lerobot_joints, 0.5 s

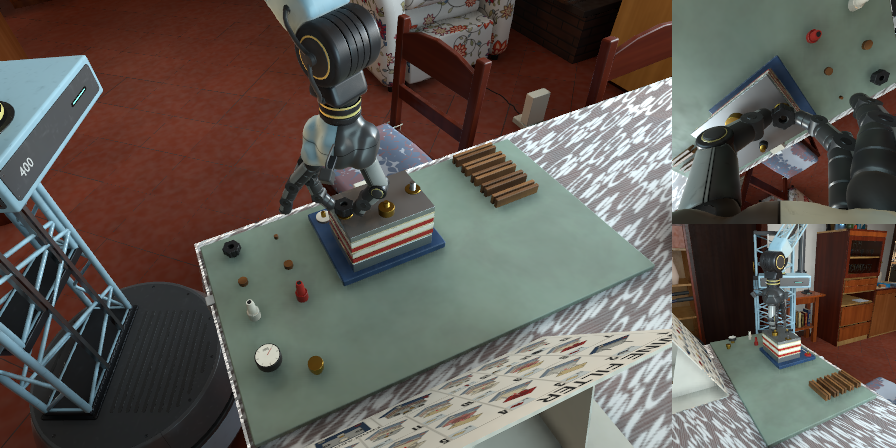R joints -31 48 -47 110 48 48 151, 665 -41 160, -5 1 -100, -97 25 6, 28, tips 0 -27 176, 30 94 177, 0 24 178, -30 95 176. Torso joints 547. Base. Camera 719 -607 709, -9 68 -73, 100 3 -9
{"j1.pos": -31.5, "j2.pos": 48.0, "j3.pos": -47.5, "j4.pos": 110.0, "j5.pos": 48.0, "j6.pos": 48.2, "j7.pos": 151.0, "grip.pos": 18, "thumb_x.pos": 0.0, "thumb_y.pos": -27.5, "thumb_z.pos": 175.8, "index_x.pos": 30.3, "index_y.pos": 94.2, "index_z.pos": 176.7, "middle_x.pos": 0.0, "middle_y.pos": 23.7, "middle_z.pos": 178.2, "ring_x.pos": -30.3, "ring_y.pos": 95.0, "ring_z.pos": 176.3, "t1.pos": 547.5, "forward.pos": 0.0, "left.pos": 0.0, "turn_left.pos": 0.0}

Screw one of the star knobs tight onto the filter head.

{"j1.pos": -34.5, "j2.pos": 42.5, "j3.pos": -48.9, "j4.pos": 118.2, "j5.pos": 46.7, "j6.pos": 44.9, "j7.pos": 148.7, "grip.pos": 25, "thumb_x.pos": 0.0, "thumb_y.pos": -32.7, "thumb_z.pos": 175.6, "index_x.pos": 30.3, "index_y.pos": 109.2, "index_z.pos": 168.7, "middle_x.pos": 0.0, "middle_y.pos": 30.6, "middle_z.pos": 178.0, "ring_x.pos": -30.3, "ring_y.pos": 109.4, "ring_z.pos": 168.8, "t1.pos": 547.3, "forward.pos": 0.0, "left.pos": 0.0, "turn_left.pos": 0.0}
